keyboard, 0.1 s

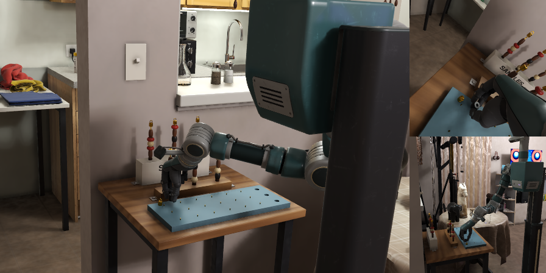R -68 532 1299, -2 100 4, -50 -5 86, 10, tips 15 34 125, 24 59 126, 6 59 126, -10 40 62, -21 39 56. Base. Camera 574, 1 26 96, 100 -5 0

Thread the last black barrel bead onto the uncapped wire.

> d5 r13 w6 x10
